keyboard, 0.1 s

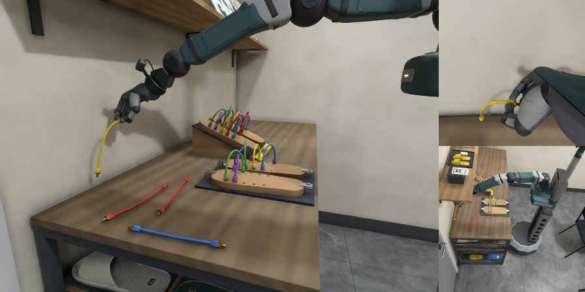R -284 125 739, -37 85 -38, -71 0 70, 2, tips 18 34 107, 18 57 108, 6 44 67. Base. Camera 307, 0 25 97, 100 -1 0

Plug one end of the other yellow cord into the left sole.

> d13 r6 s17 i1 q2 x2 index 0 -1 0
